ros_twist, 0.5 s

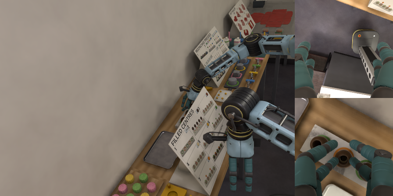R 646 -265 927, 49 12 -87, 23 -97 0, 19, tips 19 -18 131, 19 17 131, -19 18 131, -19 -18 131. L 394 380 1225, 0 0 -100, 0 -100 0, 112, tips 19 66 131, 19 -66 131, -19 -66 131, -19 66 131. Base. Camera 427 865 1823, 30 -77 -56, -95 -23 -19

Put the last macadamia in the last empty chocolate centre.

right_twist: {linear: {x: -0.124, y: -0.032, z: 0.032}, angular: {x: -0.01, y: 0.00, z: -0.18}}
right_gripper: {position: 0.019}
right_thumb: {thumb_x: 0.000, thumb_y: 0.000, thumb_z: 0.000}
right_index: {index_x: 0.000, index_y: 0.000, index_z: 0.000}
right_middle: {middle_x: 0.000, middle_y: 0.000, middle_z: 0.000}
right_ring: {ring_x: 0.000, ring_y: 0.000, ring_z: 0.000}
left_twist: {linear: {x: 0.000, y: 0.000, z: 0.000}, angular: {x: 0.00, y: 0.00, z: 0.00}}
left_gripper: {position: 0.112}
left_thumb: {thumb_x: 0.000, thumb_y: 0.000, thumb_z: 0.000}
left_index: {index_x: 0.000, index_y: 0.000, index_z: 0.000}
left_middle: {middle_x: 0.000, middle_y: 0.000, middle_z: 0.000}
left_ring: {ring_x: 0.000, ring_y: 0.000, ring_z: 0.000}
cmd_vel: {linear: {x: 0.000, y: 0.000}, angular: {z: 0.000}}
